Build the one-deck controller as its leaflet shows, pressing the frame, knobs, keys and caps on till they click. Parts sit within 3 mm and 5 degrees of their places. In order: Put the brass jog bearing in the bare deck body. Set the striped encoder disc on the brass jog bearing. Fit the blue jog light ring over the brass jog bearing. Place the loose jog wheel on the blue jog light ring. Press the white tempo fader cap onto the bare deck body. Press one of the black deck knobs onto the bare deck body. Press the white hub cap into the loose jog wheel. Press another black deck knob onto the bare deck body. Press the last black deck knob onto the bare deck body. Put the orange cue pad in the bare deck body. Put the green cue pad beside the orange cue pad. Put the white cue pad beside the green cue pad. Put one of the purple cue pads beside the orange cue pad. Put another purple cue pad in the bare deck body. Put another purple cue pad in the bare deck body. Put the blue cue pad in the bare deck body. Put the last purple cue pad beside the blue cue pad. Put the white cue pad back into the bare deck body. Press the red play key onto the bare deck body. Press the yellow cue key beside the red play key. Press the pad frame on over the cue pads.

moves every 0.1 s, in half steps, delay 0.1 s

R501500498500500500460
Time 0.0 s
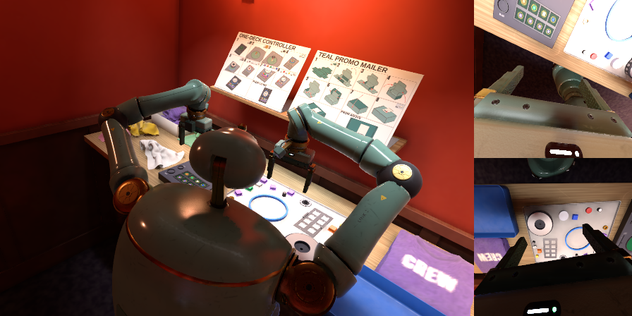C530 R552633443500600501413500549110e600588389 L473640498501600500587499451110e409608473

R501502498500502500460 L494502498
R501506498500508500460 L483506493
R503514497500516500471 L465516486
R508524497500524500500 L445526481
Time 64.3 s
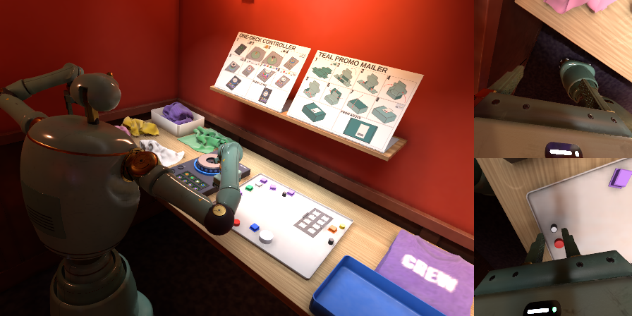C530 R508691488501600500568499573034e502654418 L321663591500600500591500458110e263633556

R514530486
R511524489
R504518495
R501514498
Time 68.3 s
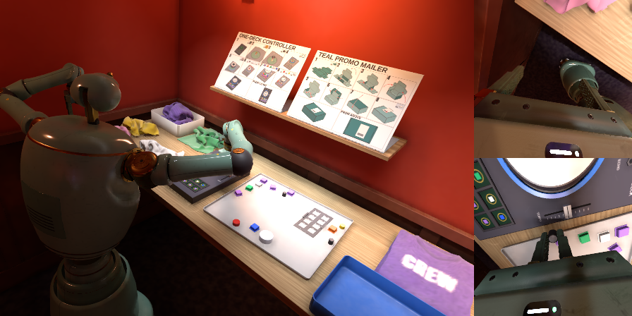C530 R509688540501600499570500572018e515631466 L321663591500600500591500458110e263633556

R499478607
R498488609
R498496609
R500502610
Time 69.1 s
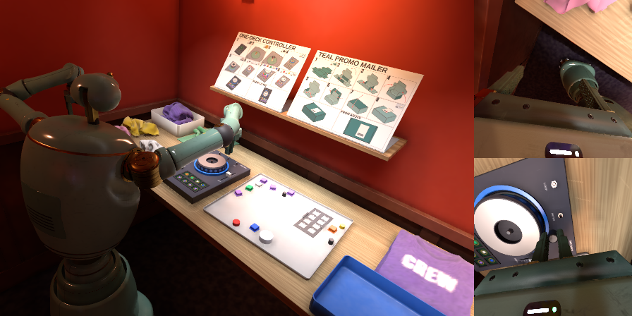C530 R507687584500600499569500572018e497629511 L321663591500600500591500458110e263633556

R503528525
R503522508
R502514501
R500508500
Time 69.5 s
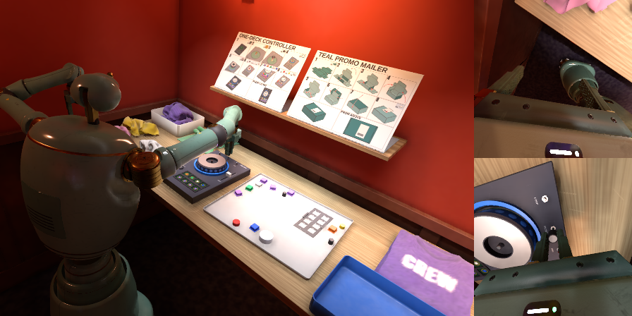C530 R508692590501600500569499572018e491634519 L321663591500600500591500458110e263633556

R501506498500502500500
hold
R501500498
hold
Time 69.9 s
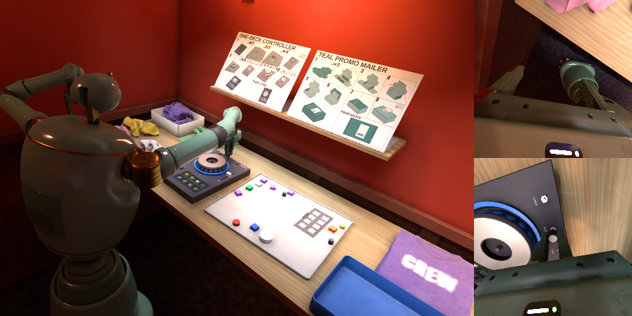C530 R508693589501600500570499571018e491635519 L321663591500600500591500458110e263633556

hold
R501506498
R501514498
R501518498
R500516500
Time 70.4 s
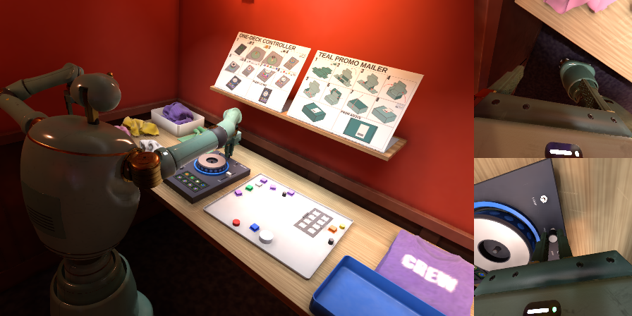C530 R508695589501600500570499571018e491635519 L321663591500600500591500458110e263633556

R500512500
R500508500
R501508498
R501508498
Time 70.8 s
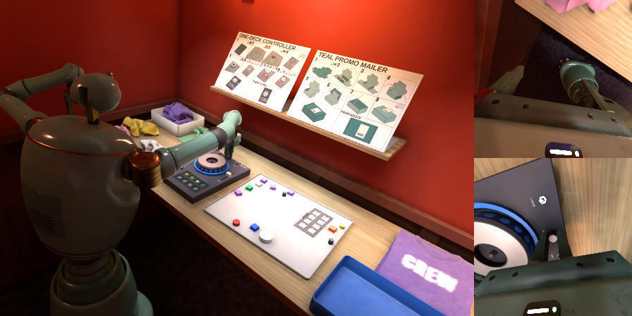C530 R508698589501600500570499571018e491637519 L321663591500600500591500458110e263633556

R501508498
R501510498
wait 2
R501504498
R501498498
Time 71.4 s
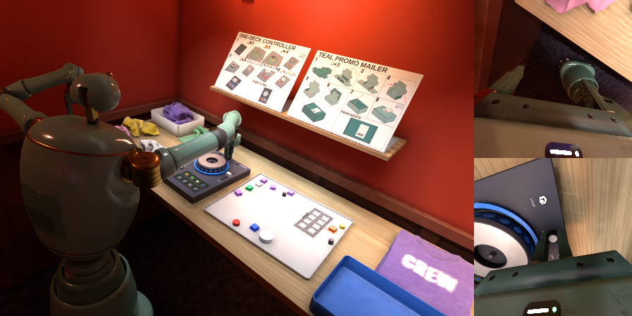C530 R508698589501600501570499571018e492637519 L321663591500600500591500458110e263633556

R501496498
hold
hold
R501496498500500500515
R501496498500500500509
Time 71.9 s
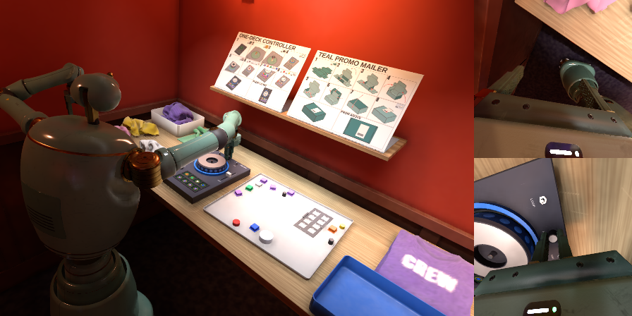C530 R508698589501600500570499571018e492637518 L321663591500600500591500458110e263633556

hold
hold
hold
hold
R498488499
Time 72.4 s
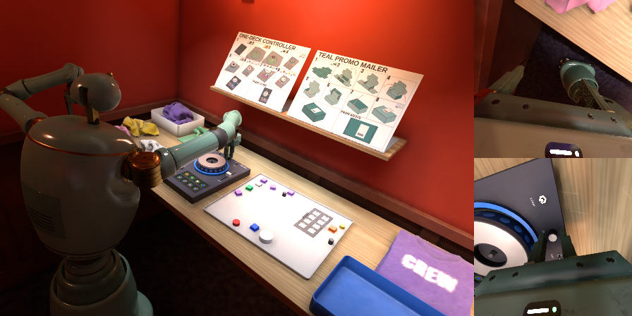C530 R508698589501600500570499571027e492637518 L321663591500600500591500458110e263633556

R498474499
R500460500
R502454494
R507456471500504500500
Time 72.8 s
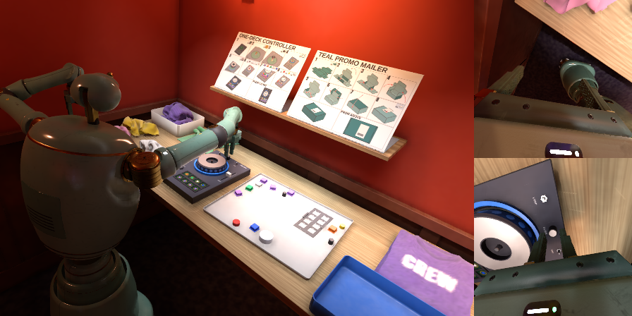C530 R508692589501600500570499571027e491635518 L321663591500600500591500458110e263633556

R517464440500510500500
R528480412500514500500
R532494397499516502540
R534502391499516502540
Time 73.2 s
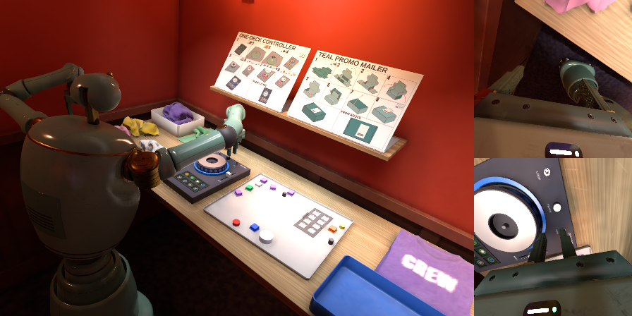C530 R512686576501600501575498566027e500628506 L321663591500600500591500458110e263633556

R534504391497516501538
R532506390497514501500
R532506390499514502500
R534508391500514500500
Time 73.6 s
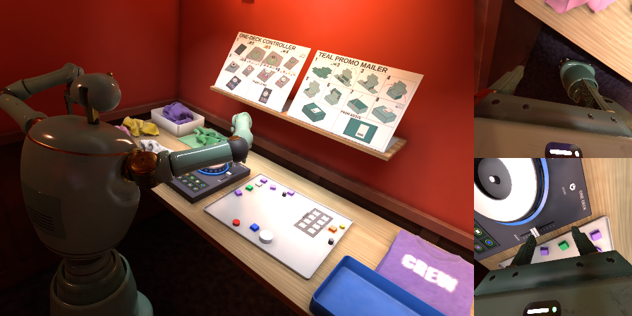C530 R519686554501600501582499558070e511628484 L321663591500600500591500458110e263633556

R534508391498514499500
R534508391497514501500
R534506391497514501500
R534506391497514501500
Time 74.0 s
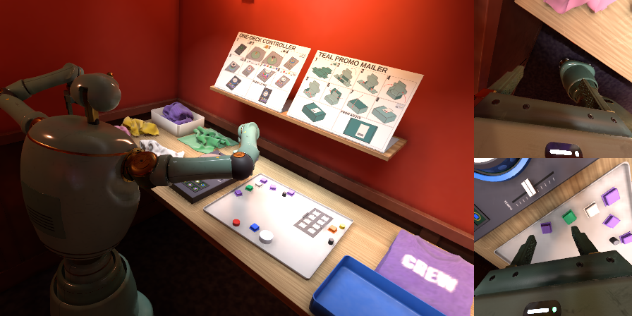C530 R527688531501600501587499549070e515632461 L321663591500600500591500458110e263633556

R534508391497514501500
R533508393500512500500
R533508393500512500500
R533508393498512499500
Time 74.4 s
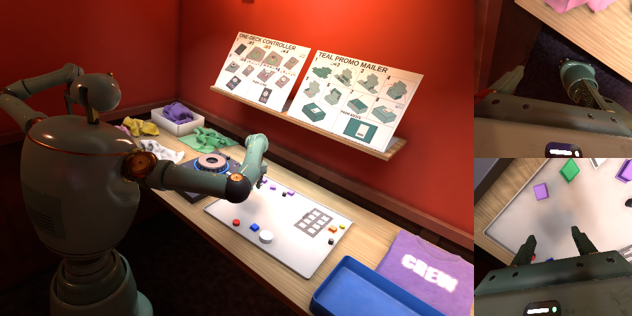C530 R534689509501600501591499541070e513641441 L321663591500600500591500458110e263633556

R534508391497512501500
R534508391497510501500
R534508391498510499500
R534508391498510499500
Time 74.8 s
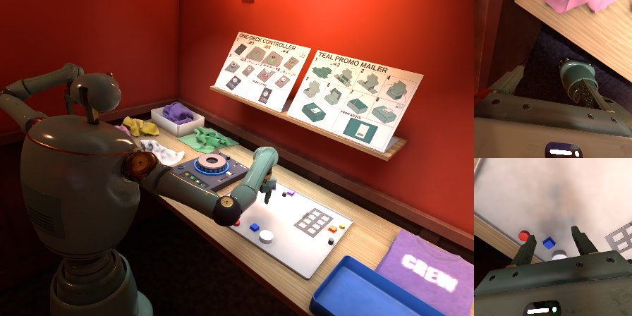C530 R541691486501600501594499533070e507651426 L321663591500600500591500458110e263633556

R533508393498510499500e467504448
R532506403498508499500e469490453
R527508416498506499500e474490462
R518514443498504499500e483494476
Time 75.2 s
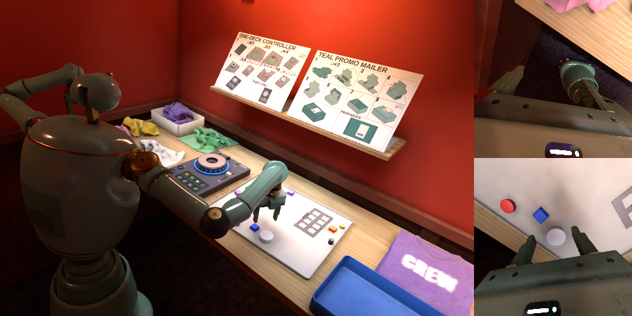C530 R548693465501600501596499527070e499654414 L321663591500600500591500458110e263633556

R510522469e490498487
R504520489
R501516496
R501510498
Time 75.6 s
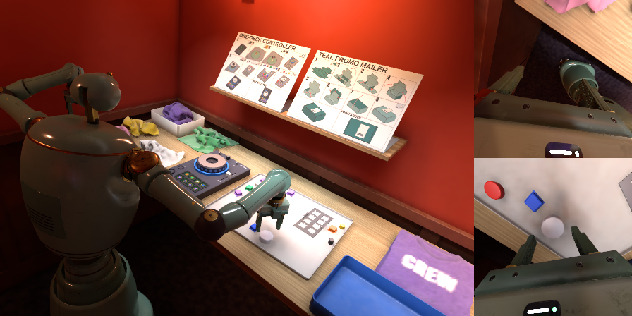C530 R549697459501600500596499526070e496653411 L321663591500600500591500458110e263633556

hold
hold
hold
R498504499
R498512499500502500500
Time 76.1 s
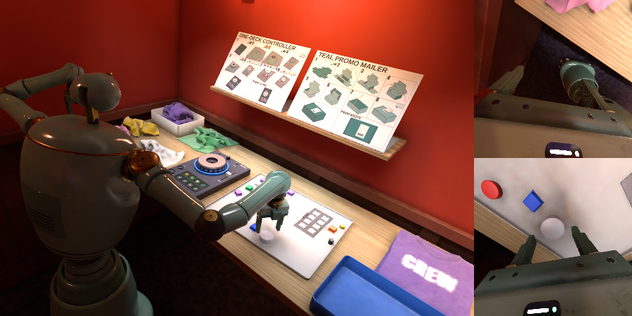C530 R550698459501600500597499526070e496654411 L321663591500600500591500458110e263633556

R500522500
R500526500
R500524500
R500516500
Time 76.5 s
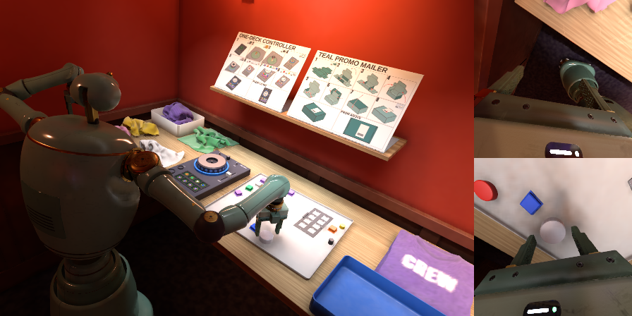C530 R549702459501600500597499525070e496655411 L321663591500600500591500458110e263633556

R498510499
R498506499
R500504500
hold
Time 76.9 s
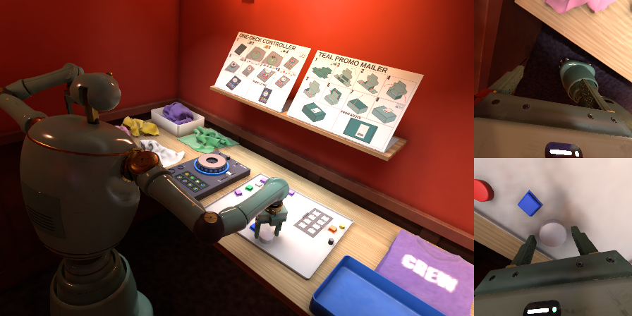C530 R549705459501600500597499525070e495655410 L321663591500600500591500458110e263633556

hold
R498498499500500500460
R498498499500500500460
R500500500500500500460
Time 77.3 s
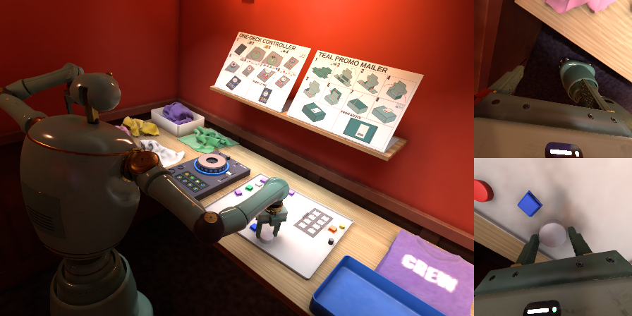C530 R549705459501600500597499525052e495655410 L321663591500600500591500458110e263633556

R500500500500500500490
R500500500500500500490
R500500500500500500490
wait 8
R498494499
R497486501
R493472512
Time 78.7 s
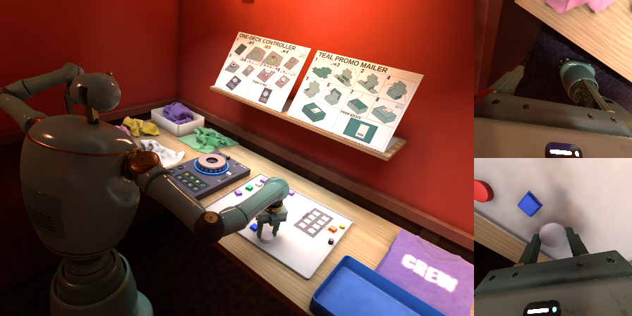C530 R549704459501600500597499525051e496655410 L321663591500600500591500458110e263633556

R484462530e509494510
R467464556e515496517
R455472577e522494526
R449478587e527492534
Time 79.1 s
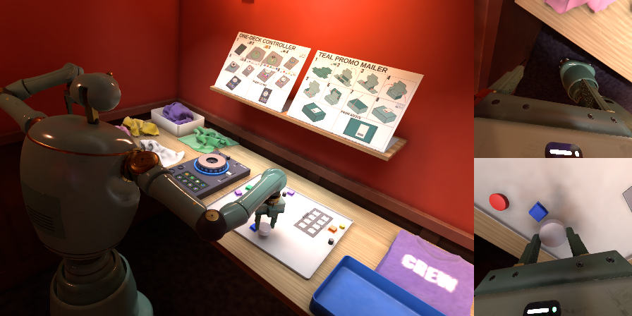C530 R546698466501600500597499525051e497654412 L321663591500600500591500458110e263633556

R448482589
R447482591
R447482591
R447482591
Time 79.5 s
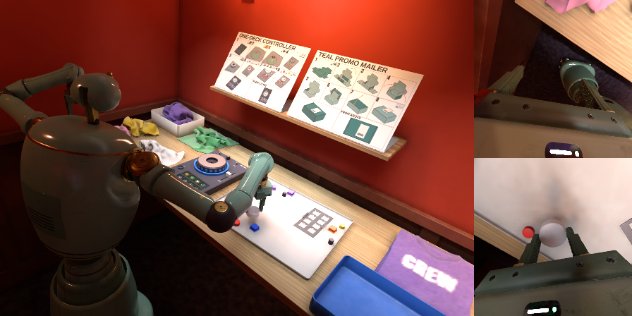C530 R535694485501600499597499525051e504651420 L321663591500600500591500458110e263633556

R447482591
R447480591
R447482591
R447482591
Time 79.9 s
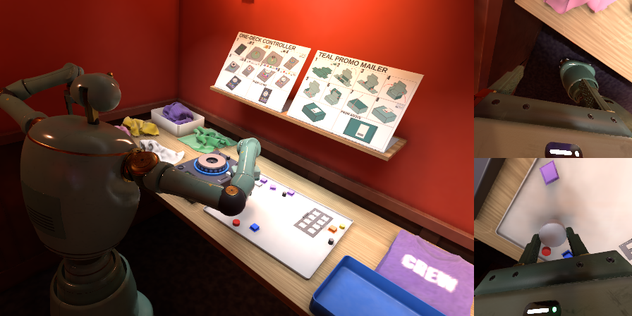C530 R524690504501600499597499525051e511645434 L321663591500600500591500458110e263633556

R450482590e521462583
R450480590e515460588
R449480592e508464589
R449482592e501468595
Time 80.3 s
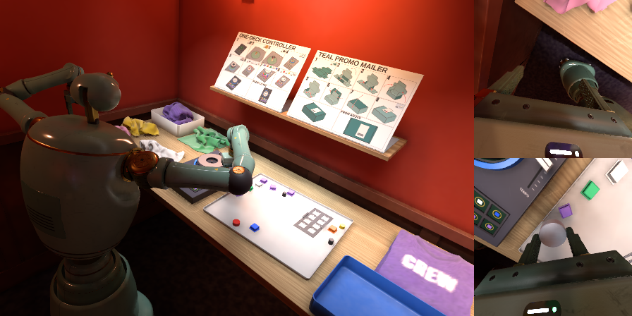C530 R513686523501600500597499525051e515637451 L321663591500600500591500458110e263633556

R449482592
R447482591
R446484593
R448488594
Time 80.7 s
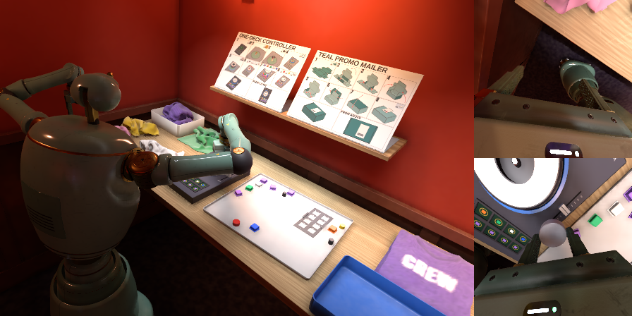C530 R502683543501600500597499525051e514631471 L321663591500600500591500458110e263633556

R449490592503502499500
R455492581
R462496569
R475506546
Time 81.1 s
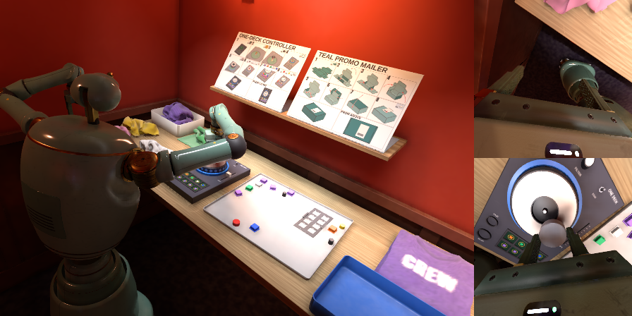C530 R491681561501600500597499525051e509628491 L321663591500600500591500458110e263633556

R486516525
R496518509
R499514502
R500508500
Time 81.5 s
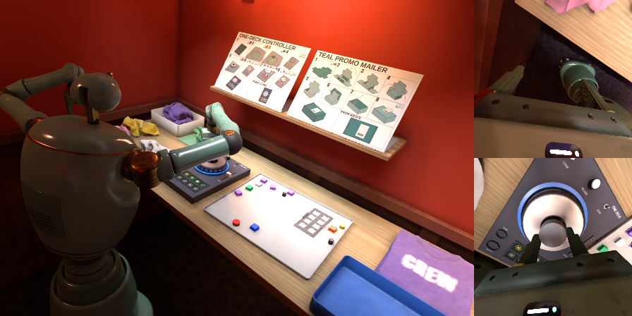C530 R488683568501600500597499525051e506630498 L321663591500600500591500458110e263633556

hold
R501500498
R501500498
hold
hold
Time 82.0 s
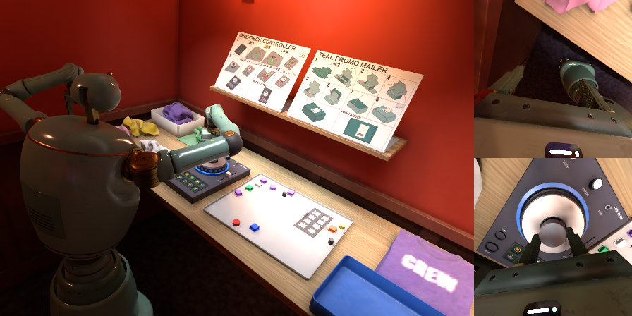C530 R488685568501600501597499525051e506630497 L321663591500600500591500458110e263633556

R500506500
R501512498502500501500
R501516498
R501516498
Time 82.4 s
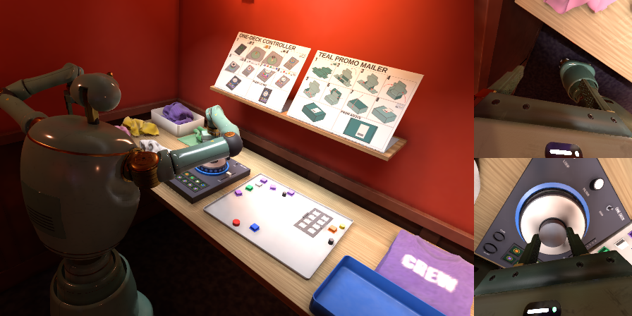C530 R488686568501600501597499525051e506631497 L321663591500600500591500458110e263633556

R498514499
R500510500
R500508500
R500510500
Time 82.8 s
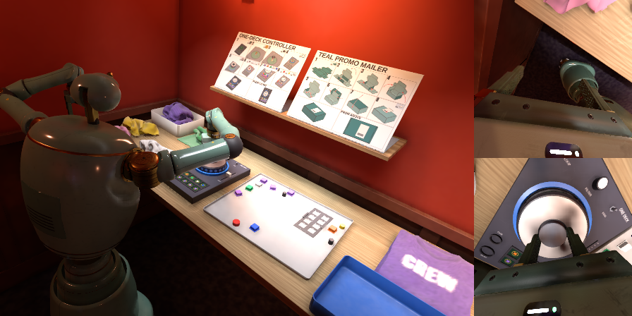C530 R488689568501600501597499525051e507633497 L321663591500600500591500458110e263633556

R500514500
R501516498
R500516500
hold
hold
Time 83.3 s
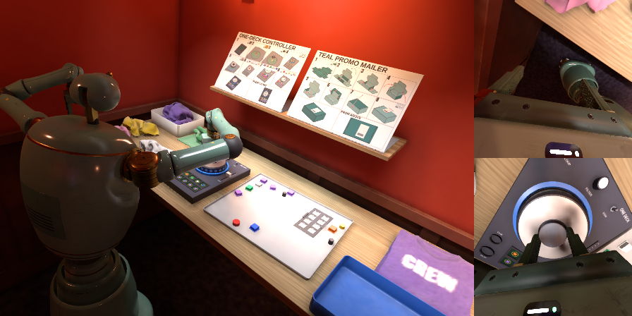C530 R488689568501600502597499525051e507633497 L321663591500600500591500458110e263633556

R500506500
R500498500
hold
R500496500
hold
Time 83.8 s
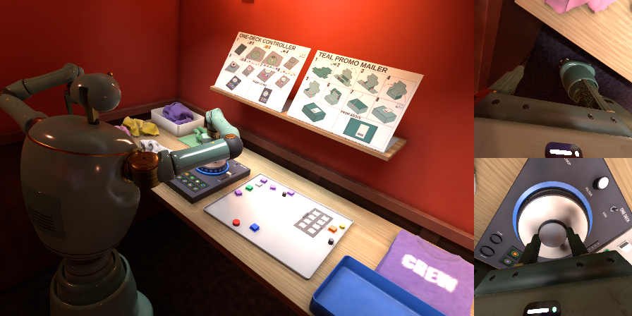C530 R488689568501600501597499525051e507633497 L321663591500600500591500458110e263633556

hold
R500496500502498501514
R500496500502498501511
R499498497500500500500
hold
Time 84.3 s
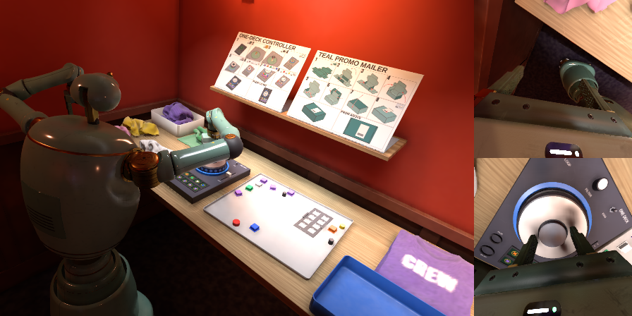C530 R488689568500600502597499525062e507633497 L321663591500600500591500458110e263633556

hold
R500500500
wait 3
R499490497
R499482497
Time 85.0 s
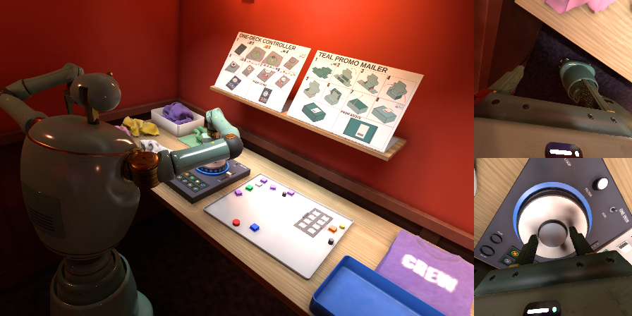C530 R488689568501600502597499525062e507633497 L321663591500600500591500458110e263633556

R500482500500506500500
R500488500500514500500
R498490499498520499500
R498488499498522499472
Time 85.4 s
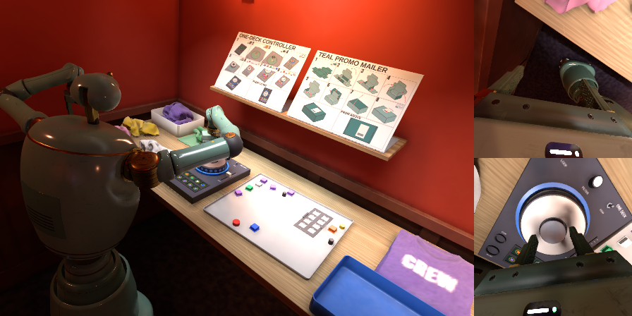C530 R488686568501600501598499519062e507632497 L321663591500600500591500458110e263633556

R497488501500520500500
R498490499500516500500
R498492499500510500500
R498494499500506500500
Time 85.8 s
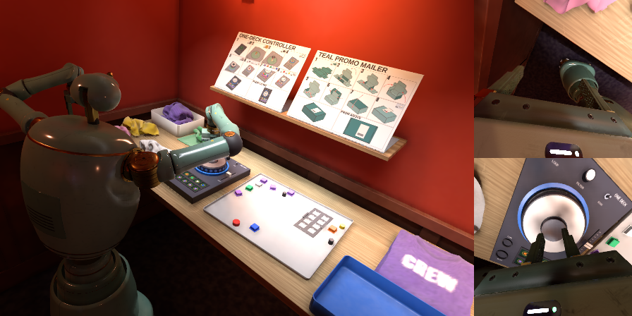C530 R487684568501600501600499505034e506631498 L321663591500600500591500458110e263633556

hold
hold
hold
B500498502
B498490508
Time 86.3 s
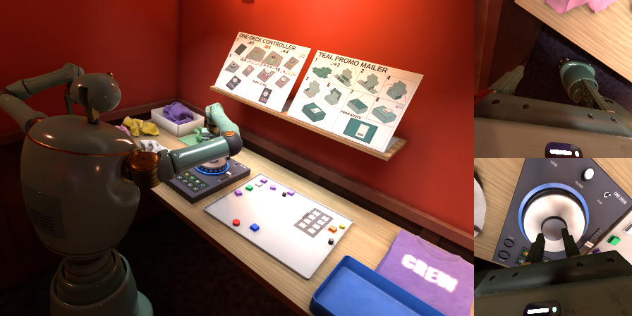C530 R487683568501600501600499504034e506631498 L321663591500600500591500458110e263633556

B497478516
B496467525
B494457532
B493450537
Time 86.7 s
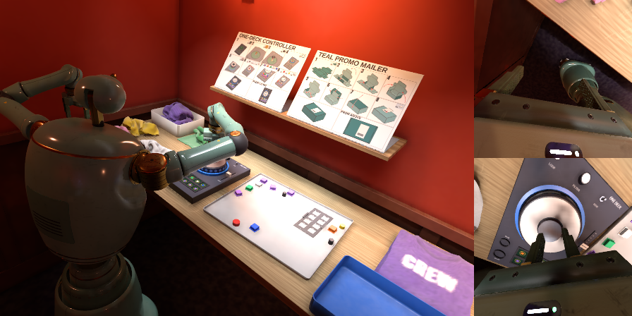C530 R490683569501600501600499509034e512630499 L323663582500600500593500463110e267633547

B494446540
B494445541
B493446540
B493450537
